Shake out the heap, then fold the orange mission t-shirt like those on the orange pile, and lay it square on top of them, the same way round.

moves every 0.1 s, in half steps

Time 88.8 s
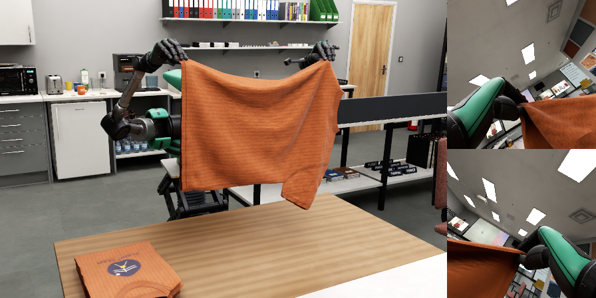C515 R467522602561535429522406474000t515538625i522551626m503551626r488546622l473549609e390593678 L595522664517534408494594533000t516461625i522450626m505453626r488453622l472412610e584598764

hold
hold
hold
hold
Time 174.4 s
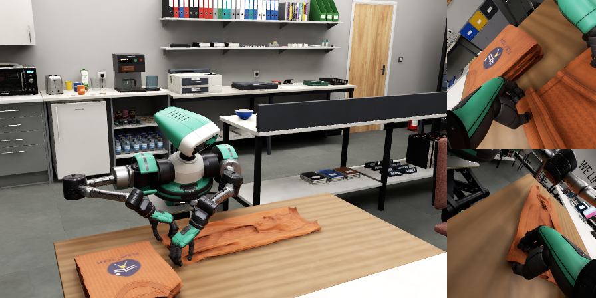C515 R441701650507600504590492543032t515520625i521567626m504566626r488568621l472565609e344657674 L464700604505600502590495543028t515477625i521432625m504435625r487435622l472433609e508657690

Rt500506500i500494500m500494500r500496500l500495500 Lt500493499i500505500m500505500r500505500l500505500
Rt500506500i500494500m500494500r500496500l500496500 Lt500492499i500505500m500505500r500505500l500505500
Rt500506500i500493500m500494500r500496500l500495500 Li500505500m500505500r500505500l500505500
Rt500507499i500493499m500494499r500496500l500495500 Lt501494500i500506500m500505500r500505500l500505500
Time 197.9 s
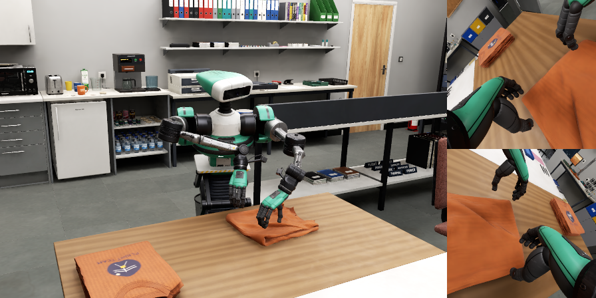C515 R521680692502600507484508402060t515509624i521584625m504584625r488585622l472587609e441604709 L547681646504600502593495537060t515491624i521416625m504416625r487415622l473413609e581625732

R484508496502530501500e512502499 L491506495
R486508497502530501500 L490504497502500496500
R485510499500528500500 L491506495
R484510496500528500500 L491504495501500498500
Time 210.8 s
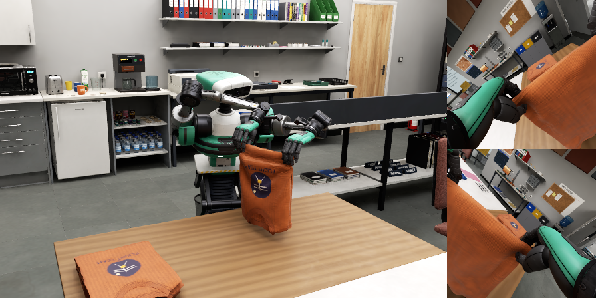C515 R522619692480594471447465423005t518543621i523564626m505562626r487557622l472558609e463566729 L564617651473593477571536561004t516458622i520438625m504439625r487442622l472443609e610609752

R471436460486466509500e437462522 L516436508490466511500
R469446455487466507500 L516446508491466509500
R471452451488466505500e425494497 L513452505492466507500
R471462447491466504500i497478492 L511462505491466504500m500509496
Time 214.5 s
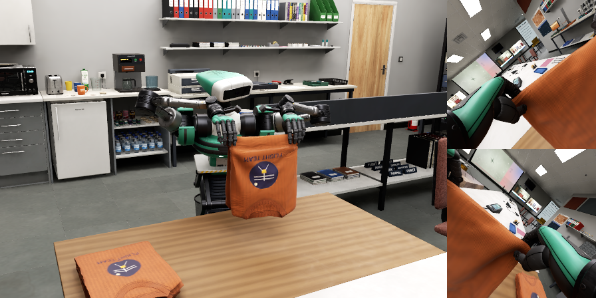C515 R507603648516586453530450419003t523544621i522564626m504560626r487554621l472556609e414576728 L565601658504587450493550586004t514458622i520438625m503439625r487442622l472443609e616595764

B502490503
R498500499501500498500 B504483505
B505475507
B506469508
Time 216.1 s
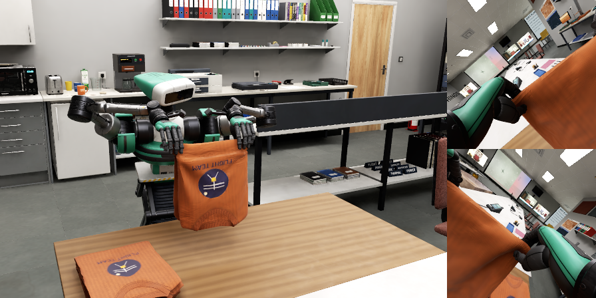C515 R457603616524587456542450424003t523544621i522564626m504560625r487554621l472556609e355576682 L512601635512587451479550584004t514458622i520438625m503439625r487442622l472443609e549595749

B517423522
B516423521
B516425521
B516426521
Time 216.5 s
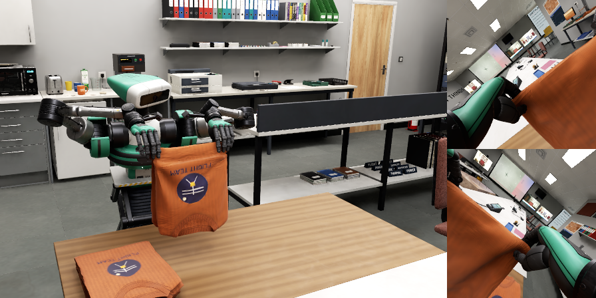C515 R439603601527587458546450427003t523544621i522564626m504559625r487554621l472556609e333576661 L493601623515587452474550583004t514458622i520438625m503439625r487442622l472443609e523596740

Lm501510496 B516429521
B514431520
B513435518
B513439517
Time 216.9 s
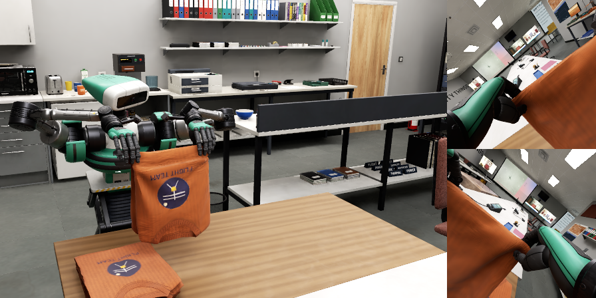C515 R425603588529587459550450429003t524544621i522564626m504559625r487554621l472556609e315576641 L477601613518587453469550581004t514458622i521438625m504439625r487442622l472443609e500596731

Lt505471485 B512444516
B511448514
Li499521492 B509453513
B508459511
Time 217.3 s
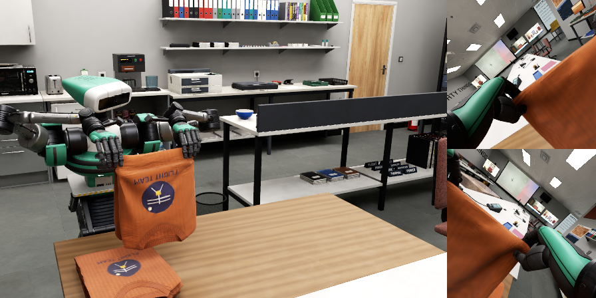C515 R414603577531587461553450432003t524544621i522564626m504559625r487554621l472556609e302576625 L466601604519587454466550580004t513459622i519439625m504439625r487442622l472443609e483595722

B507466510
Ll500501500 B506472508
Lt506470484 B504479506
B503486504
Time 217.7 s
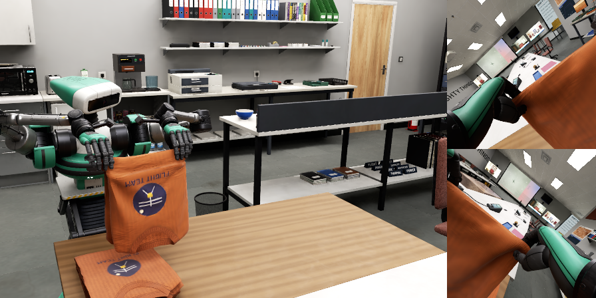C515 R409603571532587461554450433003t524544621i522564626m504559625r487554621l472556609e295576616 L460601599520587455465550579004t513459622i519439625m504439625r487442622l472443609e474595718

B502493502
hold
hold
hold
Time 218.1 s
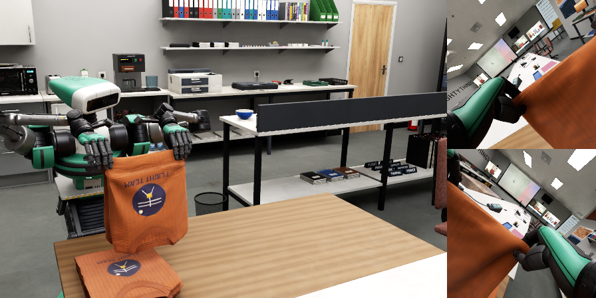C515 R409603571532587461555450433003t524544621i522564626m504559625r487554621l472556609e294576615 L460601599520587454464550579004t513459622i519439625m504439625r487442622l472444609e472595717

hold
hold
hold
hold
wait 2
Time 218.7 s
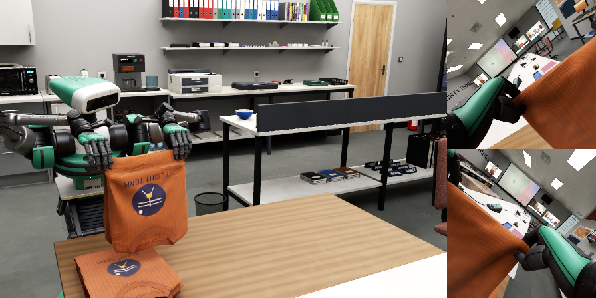C515 R409603571532587461555450433003t524544621i522564626m504559625r487554621l472556609e294576615 L460601599520587454464550579004t513459622i519439625m504439625r487442622l472444609e472595717

hold
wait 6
R486500479496502495500 L488500476495502497500
R474500455490504493500 L475502449489504495500
R470504424486502488500 L470506422484502492500
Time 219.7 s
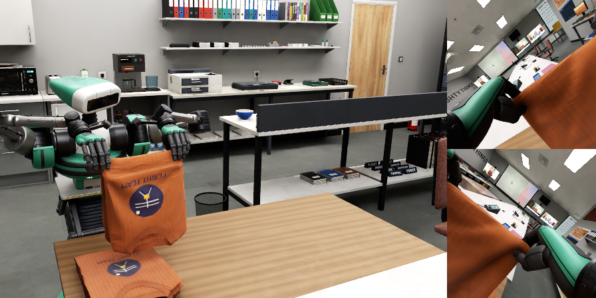C515 R406603567533585458553447434003t524544621i522564626m504559625r487554621l472556609e292578614 L458601595521585451466553578004t513459622i519439625m504439625r487442622l472444609e472596713

R479508406483500485500 L479508406478500491500
R489512395481500484500e498536483 L490514396476500490500e476514429
R500514394479500485500e513536480 L501516393476500490500e472518427
R512514394479500485500t496526486e526544475 L511518395476500490500e468522427
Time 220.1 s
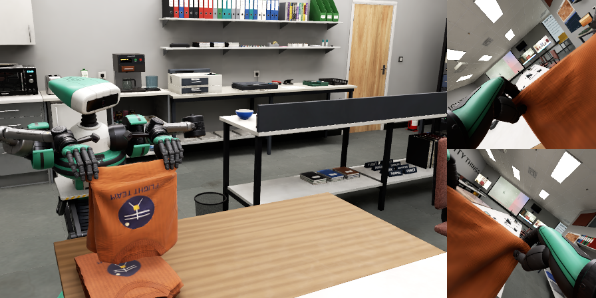C515 R404605546541575448547434441002t524544621i522564626m504559625r487554621l472556609e291585611 L455604574526575440470566569004t513458622i519439626m504439625r487442622l472444609e467598698

R520518396480500483500e537554472 L519520397476500490500
R526522401481500484500e551558470 L525524403476500490500
R531522408483502485500 L531524408478500491500
R535522419484500487500 L535526419481500493500
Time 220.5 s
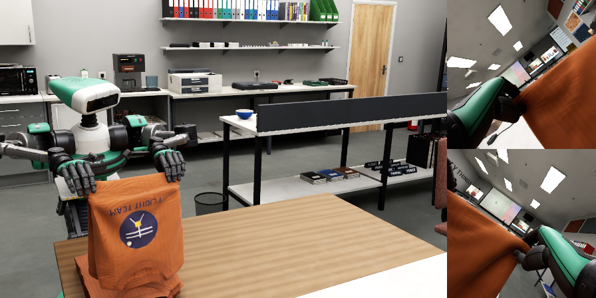C515 R409610526548564440540423450002t524545621i522565627m504559625r487554621l472556609e300596606 L460608553530564429475577559004t513458622i518439626m504439625r487442622l472444609e460605685

R535520432486500488500 L535522432483500494500
R526522450489500490500 L527522451488500494500e460528459
R520522465 L520522465491500495500e468522470
R511522483496502495500 L511522483e481518484
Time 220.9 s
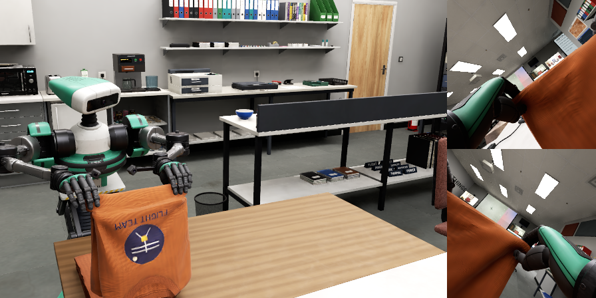C515 R415614514551557436535418455002t524545621i522565627m504559625r487554621l472556609e311606604 L466612542533557424478582552004t514458622i518438626m504439625r487442622l472444609e452611676

R504528497 L504532497e497522496
R493526514500500500500 L494528517
R484530532504500502500 L484532535502498501500
R473534552505500503500 L474532550505500503500
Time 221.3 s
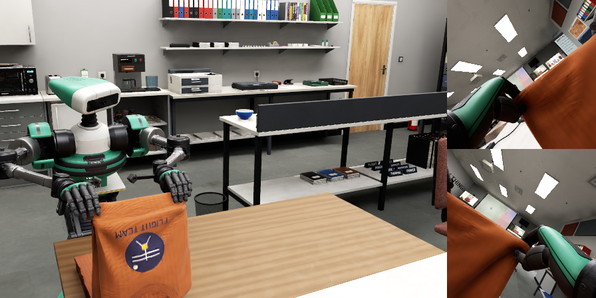C515 R414621516551557436535418455002t524545621i522565627m504559625r487554621l472556609e309611603 L465619544533557425478582552004t514458622i518438626m504439625r487442622l472444609e454615678

R468536562506500505500e438494502 L467536560509500505500
R463544567508500506500e436494506 L463542567509500505500
R463548568508500506500e440498507 L464550569509500505500
R463558568508500506500e442508508 L464556569509500505500
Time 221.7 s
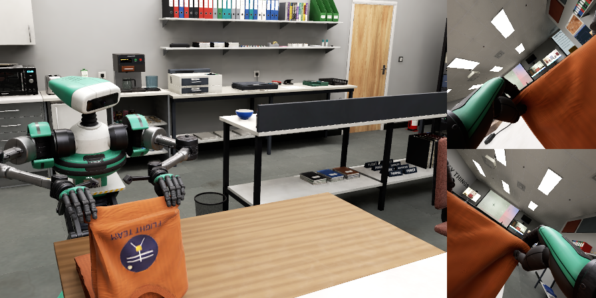C515 R407629529549562438538421451002t524545621i522565627m504559625r487554621l472556609e296610604 L458628557531562428476579557004t513458622i518439626m504439625r487442622l472444609e462617687

R463564568508500506500e446512508 L464562569511500505500e528514541
R463566567510500507500 L463566567512500504500e525514540
R464566565510500507500 L464566565512500504500e519514537
R469562560508500506500 L467564560511500505500e515518532
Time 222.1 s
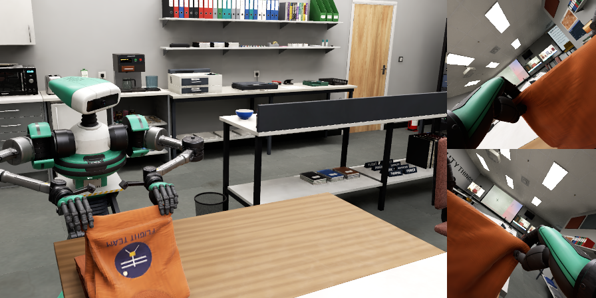C515 R399643542546567442541426447002t524545621i522565627m504559625r487554621l472556609e286613606 L451641570529567432474574562004t513458622i518439626m504439625r487442622l472444609e467621695

R474554550508500506500 L473552552509500505500e511514526
R484534530 L484532532
L494514512
hold
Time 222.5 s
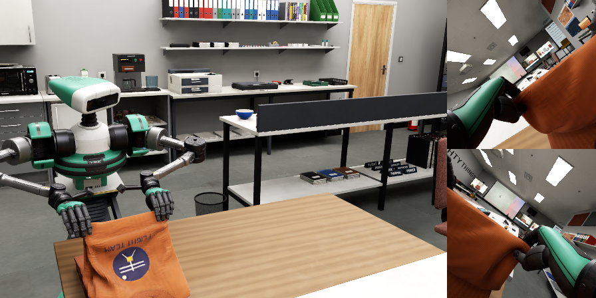C515 R396650550544570444543429445002t524545621i522565627m504559625r487554621l472556609e282615607 L447648577528570435472571565004t513458622i518439626m504439625r487442622l472444609e469623699

L501498498502500501500
L500498500
hold
hold
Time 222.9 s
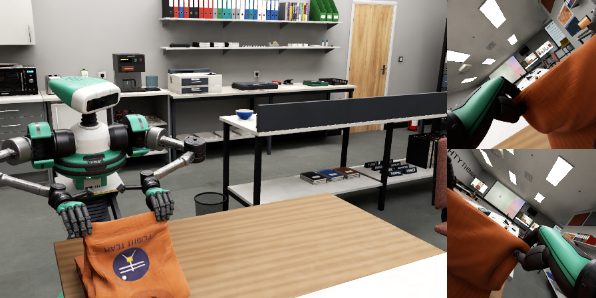C515 R396650549544571444543429444002t524545621i522565627m504559625r487554621l472556609e282615607 L447649577528571435472571565004t513458622i518439626m504439625r487442622l472444609e469623699

hold
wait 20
R491518522504500502500 L491518522504500502500
R481538546506500505500 L482536545507500504500
R473554561508500506500 L475552561509500505500
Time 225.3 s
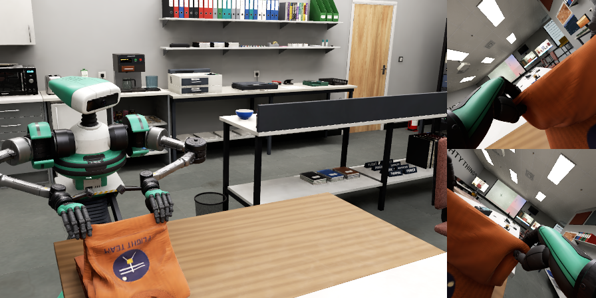C515 R394654554542572446545431443002t524545621i522564627m504559625r487554621l472556609e280616608 L445652581527573437471569567004t513458622i518439626m504439625r487442622l472444609e469624701

R472554562508500506500 L472554562509500505500e509514527
R472560560508500506500 L471558561510500503500e508514524
R473560558508500506500 L472560560510500503500e506516523
R472560555508500506500 L471560557509500505500e502520519
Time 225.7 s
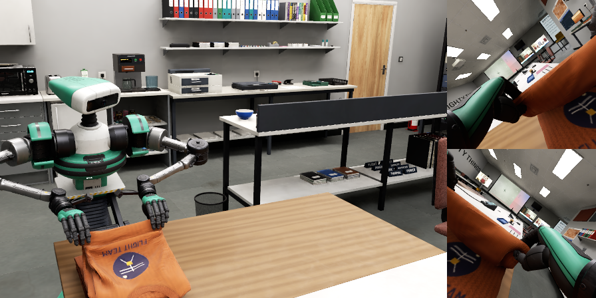C515 R388666566539577450547436439002t524544621i522564626m504559625r487554621l472556609e275620610 L440664594525577442470564571004t514458622i518439626m504439625r487442622l472444609e471627707

R473556553508500506500 L473556553509498505500
R474554547508500506500 L474554547510500503500
R476552542510500507500 L478552543512500504500
R483544534510500507500e494504504 L483542534511500505500
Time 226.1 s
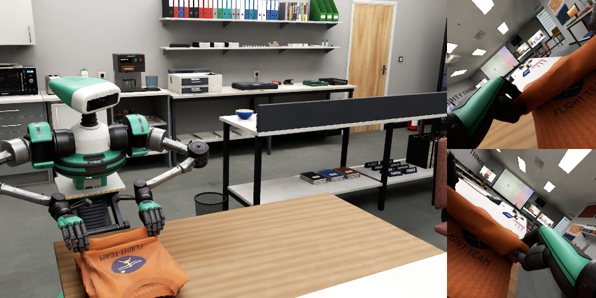C515 R383677576536581454550442436003t524544622i522564626m504559625r487554621l472556609e272623612 L434675604523581447468558575004t514458622i518439626m504439625r487442622l472444609e471631710

R486532527508500506500t496527485e495500502 L485532528509500505500m501510496
R492516516e497498501 L491516518505500503500
hold
Lr501503499
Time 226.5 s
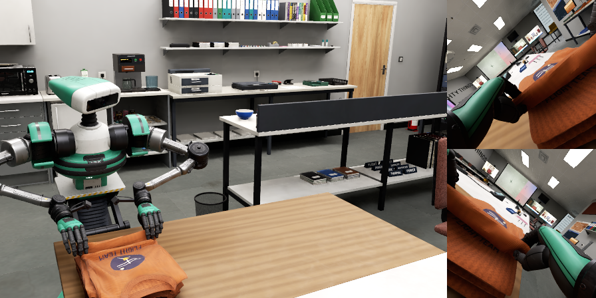C515 R381682580534584457552445434003t524544622i522564626m504559625r487554621l472556609e272623612 L432680608521584450467555577004t514458623i518439626m504439625r487442622l472444609e471633711

L500500500
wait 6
L501498503
hold
hold
L500498500
hold
hold
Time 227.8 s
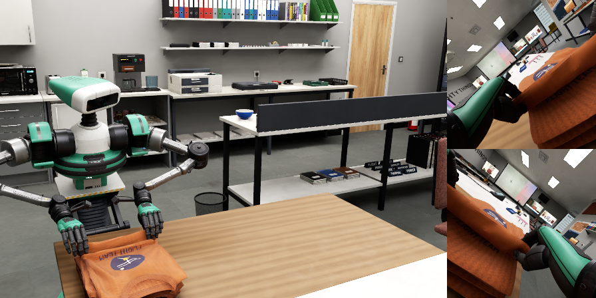C515 R381682580534584457552445434003t524544622i522564626m504559625r487554621l472556609e272623612 L432680608521584450467554577004t514459623i518439626m504440625r488442622l472444609e471632711

R494506508 L493508510
R489514517499500497500 L488514519496500498500
R487520520497500496500 L486518522
R488518519495500497500 L490516520496500498500
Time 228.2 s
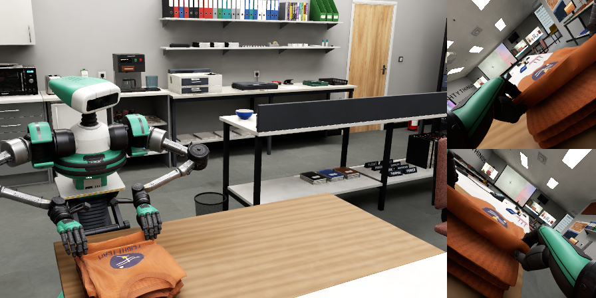C515 R379684583535583456551444435003t524544622i522564626m504559625r487554621l472556609e271624613 L430682611522583448468556576004t514459623i518439626m504439625r488442622l472444609e471634712

R490514515 L492514516
R494510512 L494512512
R495506509 L496506507
hold
